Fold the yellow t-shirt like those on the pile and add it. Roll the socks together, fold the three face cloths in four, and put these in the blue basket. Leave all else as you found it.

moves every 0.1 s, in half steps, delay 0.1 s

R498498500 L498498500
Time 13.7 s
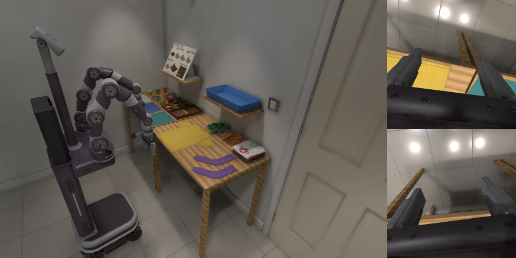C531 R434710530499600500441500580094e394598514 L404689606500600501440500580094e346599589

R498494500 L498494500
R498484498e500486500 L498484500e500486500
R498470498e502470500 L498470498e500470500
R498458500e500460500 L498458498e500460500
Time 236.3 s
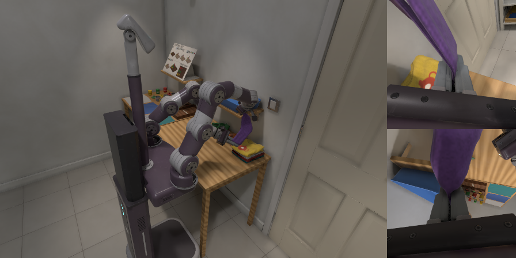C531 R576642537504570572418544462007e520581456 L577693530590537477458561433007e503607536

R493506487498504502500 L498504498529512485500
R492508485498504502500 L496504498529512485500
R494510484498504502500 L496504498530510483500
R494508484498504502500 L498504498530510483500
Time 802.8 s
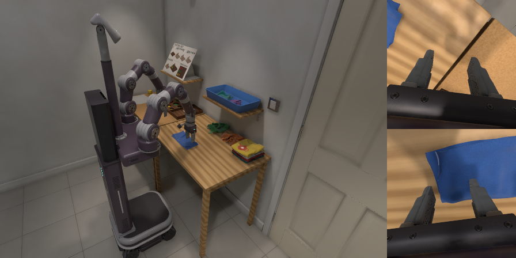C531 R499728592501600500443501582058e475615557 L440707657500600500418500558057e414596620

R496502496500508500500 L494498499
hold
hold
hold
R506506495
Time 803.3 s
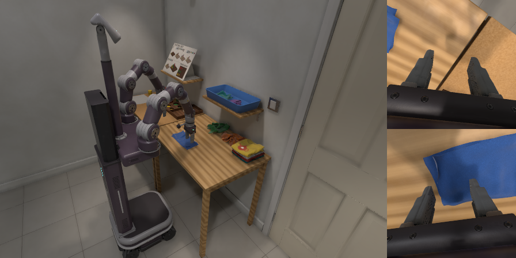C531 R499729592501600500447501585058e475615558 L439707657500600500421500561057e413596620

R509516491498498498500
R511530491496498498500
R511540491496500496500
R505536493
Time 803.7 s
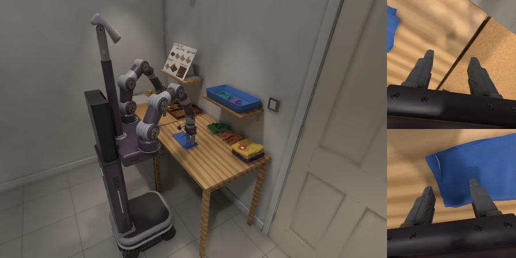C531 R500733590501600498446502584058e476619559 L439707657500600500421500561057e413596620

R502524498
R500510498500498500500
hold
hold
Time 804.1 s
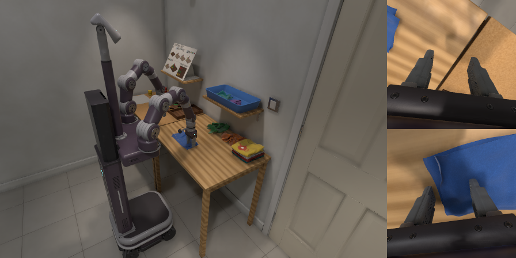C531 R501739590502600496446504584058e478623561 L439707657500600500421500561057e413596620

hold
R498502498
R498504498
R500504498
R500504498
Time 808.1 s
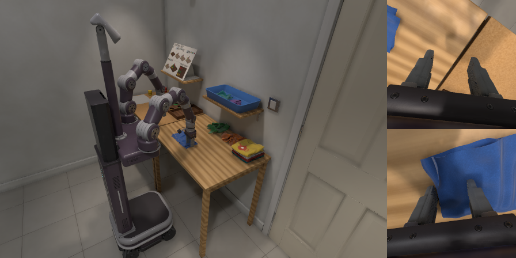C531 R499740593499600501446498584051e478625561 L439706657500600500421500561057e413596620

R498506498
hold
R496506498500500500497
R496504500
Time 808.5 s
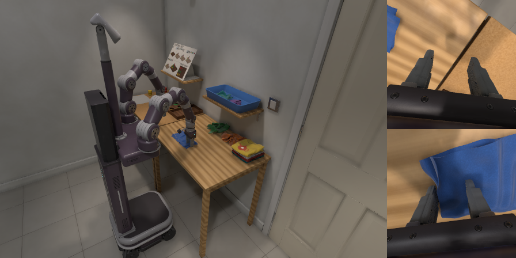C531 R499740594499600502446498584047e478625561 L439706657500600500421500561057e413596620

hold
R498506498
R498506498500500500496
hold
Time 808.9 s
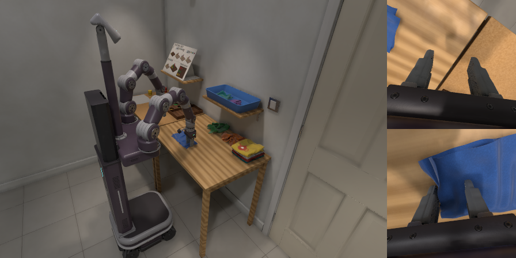C531 R499740594499600502446498584043e478625561 L439707657500600500421500561057e413596620

hold
R496506498
R496504498500500500496
hold
hold
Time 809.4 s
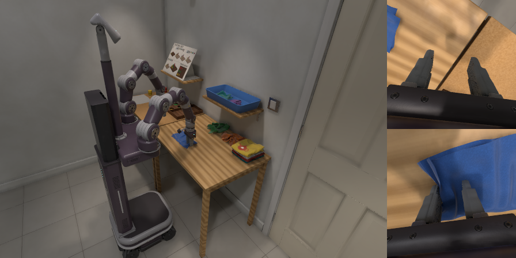C531 R499740594499600502446498584035e478625562 L439707657500600500421500561057e413596620

R498506498
R498506498498500500496
R496506498
hold
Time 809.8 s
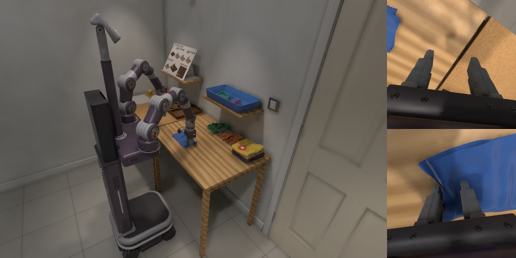C531 R499740594499600502446498584031e478625562 L439706657500600500421500561057e413596620

hold
R498504496500500500497
R498504498
R498506498
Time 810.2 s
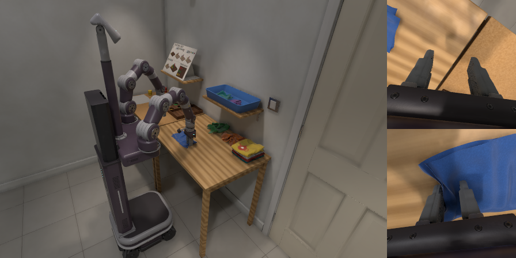C531 R499740595499600502446498584028e477625562 L439707657500600500421500561057e413596620

hold
R498506496500500498496
R496506498
R498506496498500500500
R498506496
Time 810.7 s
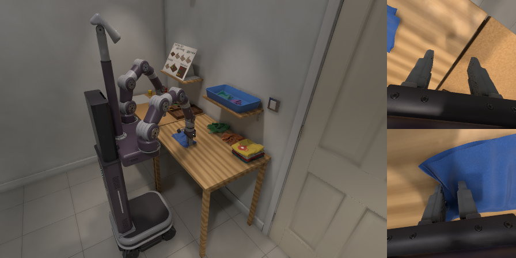C531 R498740595499600502446498584024e477625562 L439707657500600500421500561057e413596620

R498504496500500500497
R498506496
R498506496
hold
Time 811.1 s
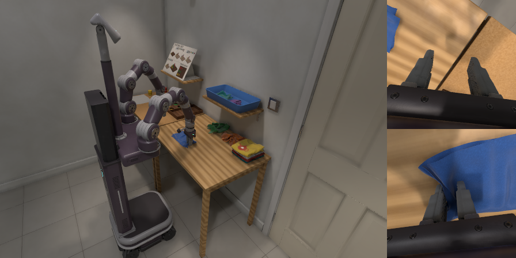C531 R498740595499600502446498584021e477625562 L439707657500600500421500561057e413596620

R498506496498500500496
hold
R498506496
hold
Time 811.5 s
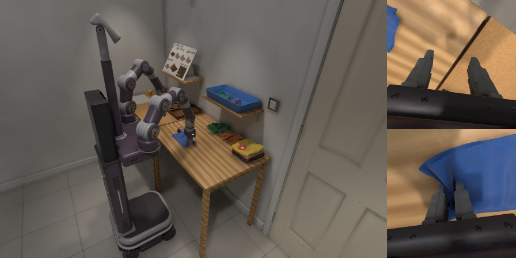C531 R498740595499600502446498584017e477625562 L439707657500600500421500561057e413596620

R498506496500500500496
R498504498
R498506496
hold
R498506498500500500497
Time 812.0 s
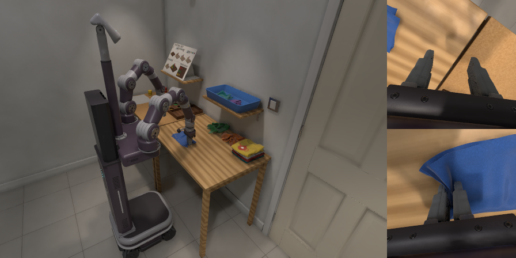C531 R498740595499600502446498584013e477625562 L439707657500600500421500561057e413596620

R496506498
R496506498498500500495
hold
hold
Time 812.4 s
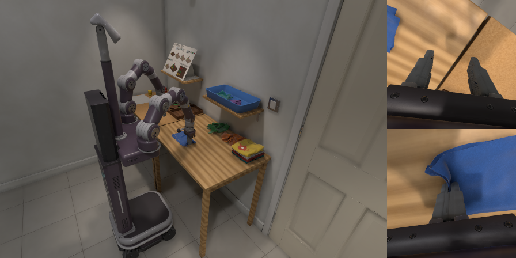C531 R498740596499600502446498584003e477625562 L439707657500600500421500561057e413596620

R498504496
R498506496
R498506496500500500490
hold
hold
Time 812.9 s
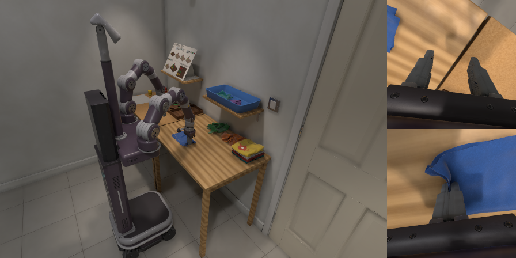C531 R498740596499600501446498584003e477625562 L439707657500600500421500561057e413596620

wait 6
R498492498
R496482500
R493466507498502500500
R487452513498502498500
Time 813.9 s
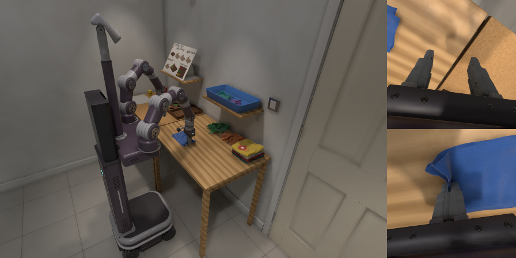C531 R497738596499600501446499584003e476623562 L439707657500600500421500561057e413596620

R482450522
R479454530
R474462539
R472472541
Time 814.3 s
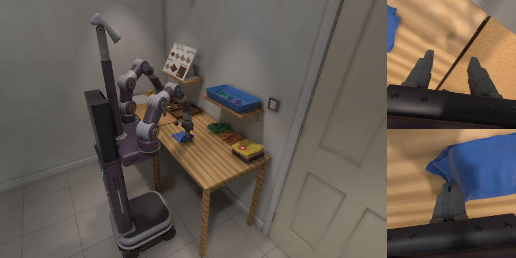C531 R494727602500600500446500584003e471618562 L439707657500600500421500561057e413596620

R470482543
R466490546
R466498546
R468506545
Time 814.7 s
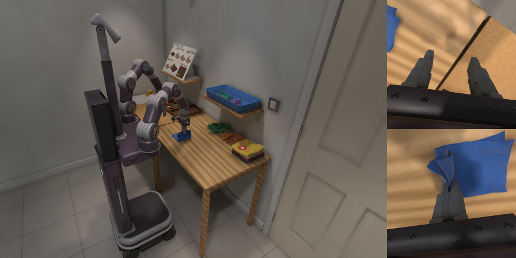C531 R487724612500600500446501584003e467618566 L439707657500600500421500561057e413596620

R470520543
R472532539
R479540530
R484544522
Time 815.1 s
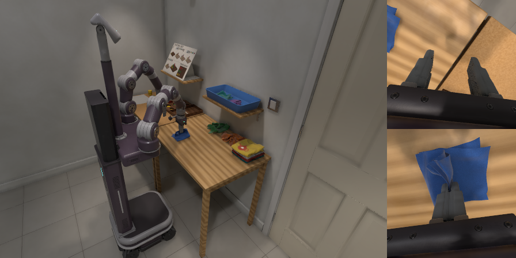C531 R481729622500600499446501584003e463625572 L439707657500600500421500561057e413596620

R491538511
R496528502
R498512498
R500502498
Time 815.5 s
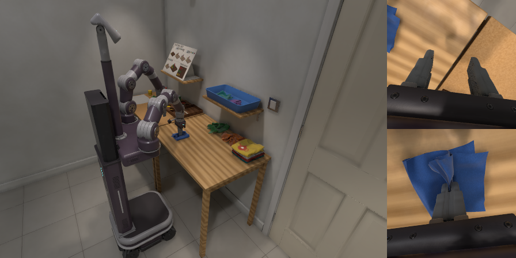C531 R479737624500600500446500584003e463632575 L439707657500600500421500561057e413596620

hold
hold
R493496507500500502520
R487494515500500502522
R491496511500500500500
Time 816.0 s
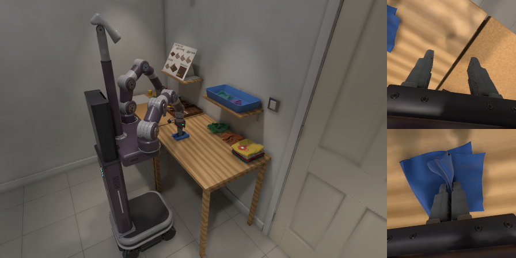C531 R478737626499600500446500584023e462633576 L439707657500600500421500561057e413596620

R496500504
R491500511
R484500520
R480500526
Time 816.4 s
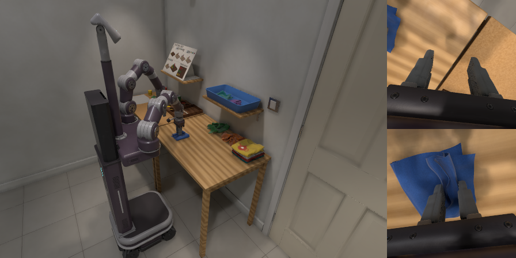C531 R476737629499600500446500584025e461635577 L439707657500600500421500561057e413596620

R481498528
R482496524
R486492518500500500503
R491482513
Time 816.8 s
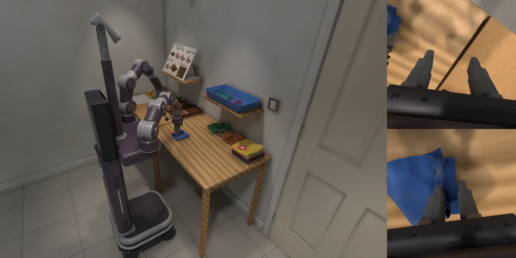C531 R472737635500600499446500584025e459639580 L439707657500600500421500561057e413596620

R495472507502500500507
R500470496
R508472483502500502510
R519470470
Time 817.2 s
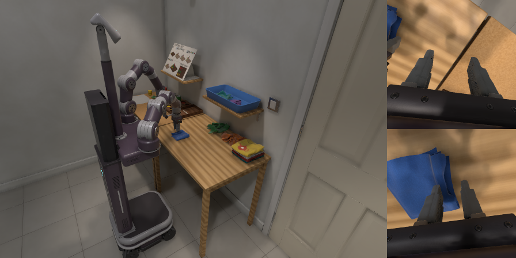C531 R472732636500600500446500584042e458636580 L439707657500600500421500561057e413596620

R526470457502500502507
R531480449502500502500
R535492444504500502507
R536500442504500502500
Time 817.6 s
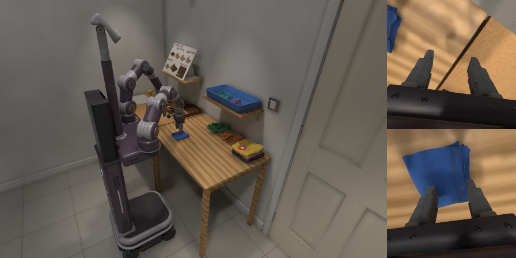C531 R478727626498600503447497584056e461627574 L439707657500600500421500561057e413596620

R536502442502500502500
R527502453500500502500
R519502466500500502500
R508500481
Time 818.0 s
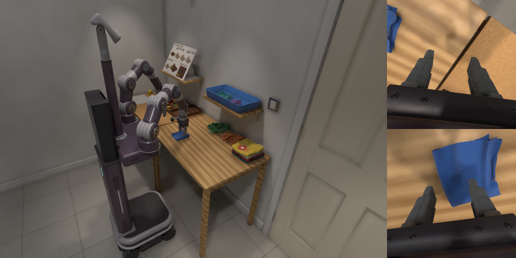C531 R485728616496600505446494584056e466621568 L439707657500600500421500561057e413596620

R501500494500500500503
hold
R500498498
hold
hold
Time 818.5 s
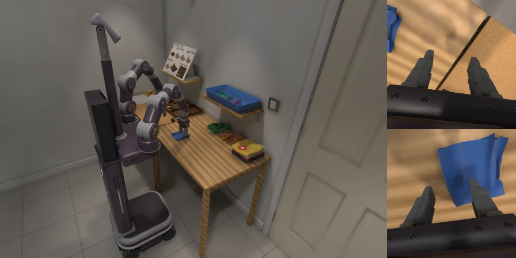C531 R485728614496600505447494584059e467621567 L439707657500600500421500561057e413596620

R500506500
R500518502
R500534504500500498500
R500544504
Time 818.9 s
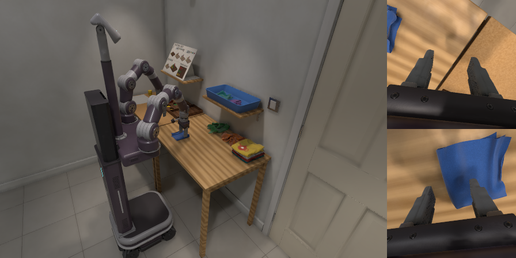C531 R486731615496600505447494584059e468623568 L439707657500600500421500561057e413596620

R500538500
R500524498
R500510498
hold
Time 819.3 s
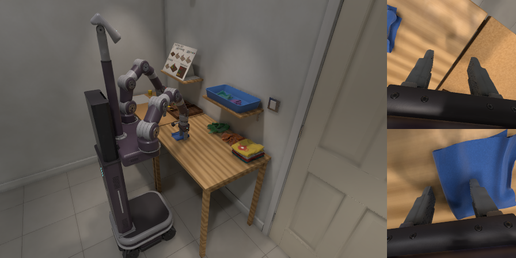C531 R486738615497600504447494584059e468629570 L439707657500600500421500561057e413596620

hold
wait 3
R498502498
R498504498
R500504498
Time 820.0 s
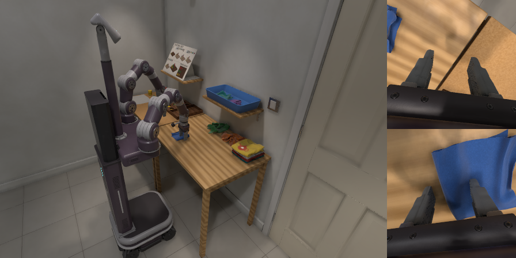C531 R486739616497600505446494584059e468629571 L439707657500600500421500561057e413596620

R500502498
R500502498
R500504498
R500504498
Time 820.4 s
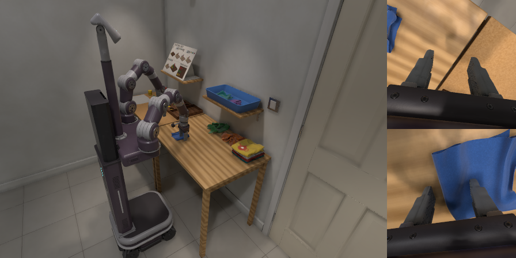C531 R486740616497600505447494584059e468630571 L439707657500600500421500561057e413596620

hold
hold
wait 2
R500504498500500500500
R498504500
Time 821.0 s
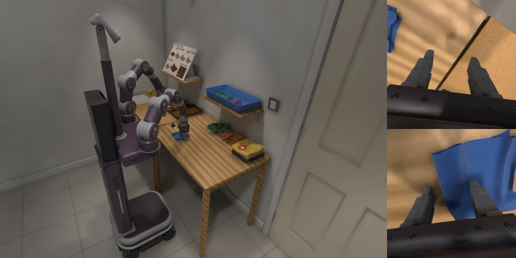C531 R486740616497600504447495584059e468630571 L439707657500600500421500561057e413596620

R496504500502500500496
R496502502
R494502503502498500496
R494502505
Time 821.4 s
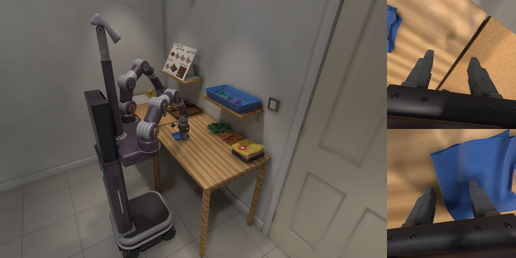C531 R486740616498600504447495584051e468631571 L439707657500600500421500561057e413596620

R494502503500500500496
R496502502
R496502502502502502496
R496502502
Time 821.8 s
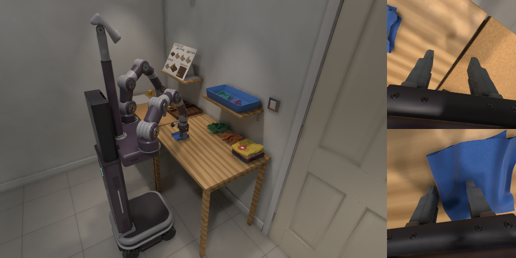C531 R485740617498600503446496584044e467631572 L439707657500600500421500561057e413596620

R494502503502500502495
hold
R494504503500500500496
R494502505
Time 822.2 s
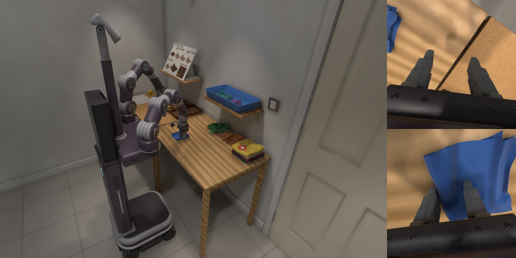C531 R484740618497600504446495584036e467631572 L439707657500600500421500561057e413596620

R494502505502500500496
hold
R498502500500502500496
R496502500
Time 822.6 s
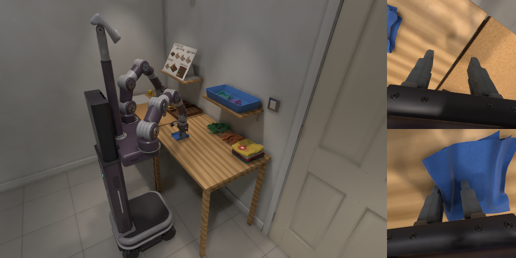C531 R484740619498600504446495584028e467631573 L439707657500600500421500561057e413596620

R496504500500500500496
R496504502
R496502500500500500496
R496502500
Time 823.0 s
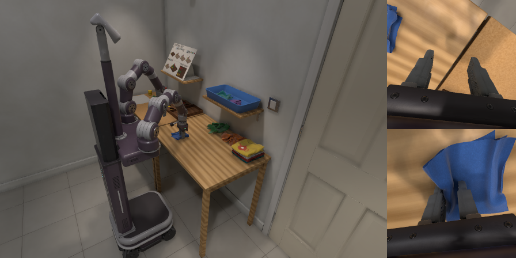C531 R483740620498600504446495584020e466632573 L439707657500600500421500561057e413596620

R498504500500500500497
R498504500
R498502500500500500496
R496502500
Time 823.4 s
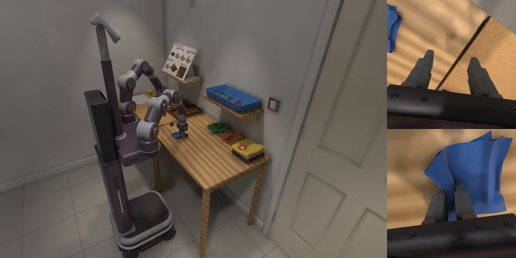C531 R483740620498600504446495584014e466632573 L439707657500600500421500561057e413596620

R496502500500500500496
R496502502
R496504500500500500495
R498504498500500500495
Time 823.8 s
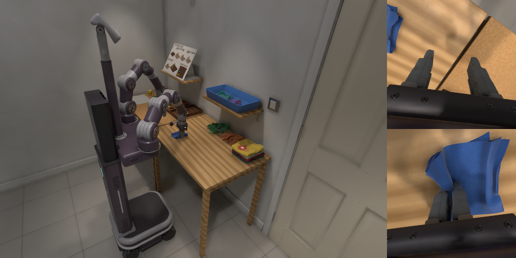C531 R482740622498600505446495584004e466633574 L439707657500600500421500561057e413596620

hold
R500502496
hold
R500504496
hold
hold
hold
hold
hold
hold
hold
hold
hold
hold
hold
hold
hold
hold
hold
hold
hold
hold
R500502496
hold
R500504496
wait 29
R496490500
R494478503498500498500
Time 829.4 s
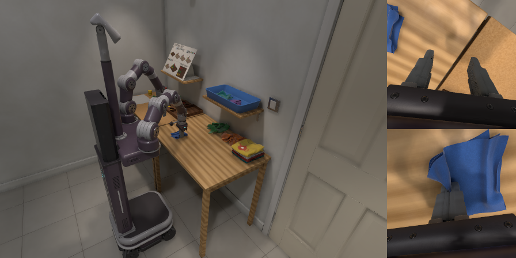C531 R482740622497600505446495584004e466633574 L439707657500600500421500561057e413596620

R492460505
R492442505500500496500
R496432500499500494500
R499432492499500494500
